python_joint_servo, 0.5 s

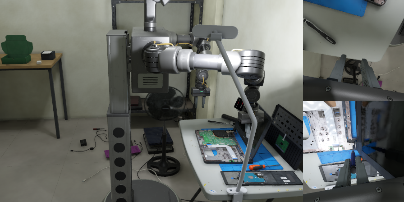R joints 95 28 -119 100 -66 -5 64, 525 -249 149, 6 -8 -100, 99 12 5, 11. L joints 88 30 -119 127 -66 -19 96, 373 215 115, 0 0 -100, -100 -5 0, 33. Torso joints 739. Base. Camera -1 -1473 803, 4 93 -36, 100 -4 1
right.servo_j([1.655, 0.491, -2.072, 1.743, -1.157, -0.084, 1.113])
right.gripper.move(0.011)
left.servo_j([1.536, 0.521, -2.085, 2.208, -1.147, -0.329, 1.672])
left.gripper.move(0.033)
torso.move(0.739)
base.move(0.000, 0.000, 0.000)

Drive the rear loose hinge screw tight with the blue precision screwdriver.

right.servo_j([1.616, 0.496, -2.080, 1.730, -1.135, -0.116, 1.101])
right.gripper.move(0.000)
left.servo_j([1.490, 0.513, -2.034, 2.189, -1.080, -0.390, 1.693])
